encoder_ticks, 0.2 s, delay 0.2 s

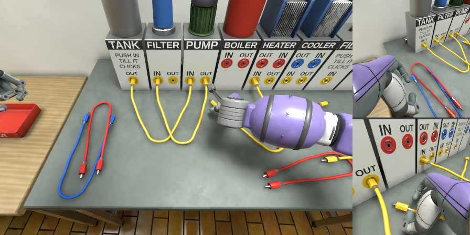R joints 80 42 -89 102 12 -76 145, 574 -162 23, 47 32 -82, 55 -83 0, 16, tips 17 25 106, 17 69 108, 7 44 74, -10 40 66. L joints 56 90 -37 94 117 -64 -1, 420 398 192, -26 -42 -87, -96 17 20, 15, tips 17 -26 106, 17 -68 108, 6 -43 74, -10 -40 66. Torso joints 470. Base. Head 0 52. Camera 143 0 502, 62 0 -79, 0 -100 0
2957,2523,1039,3209,2189,1188,3694,16,17,25,106,17,69,108,7,44,74,-10,40,66,2688,3069,1627,3121,3374,1316,2040,15,17,-26,106,17,-68,108,6,-43,74,-10,-40,66,470,0,0,2048,2048,2639

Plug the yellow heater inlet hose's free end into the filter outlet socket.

2927,2508,1037,3144,2123,1294,3714,16,17,25,106,17,69,107,7,44,74,-10,40,66,2688,3069,1627,3121,3375,1316,2040,16,17,-26,106,17,-69,108,6,-43,74,-10,-40,66,470,0,0,2048,2050,2639
